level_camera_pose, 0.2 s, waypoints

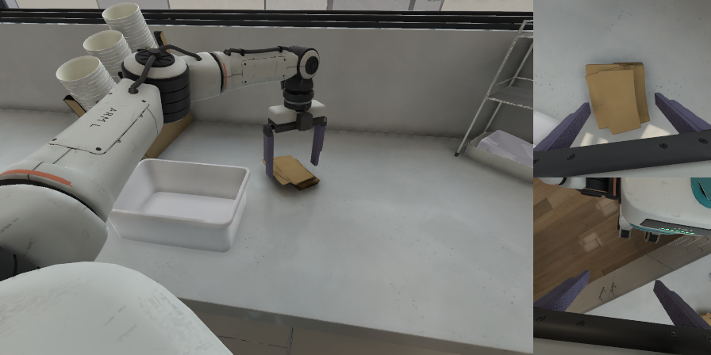R 239 55 -39, 0 100 0, -71 0 71, 128. L 71 370 568, 0 100 0, 91 1 41, 128. Base. Head 45 36. Camera 413, 0 58 81, 100 0 0
R560514240500600500429500571128 L518593392500600500591501541128 B500500500 E500500

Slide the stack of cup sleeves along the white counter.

L517592392500600500591500541128
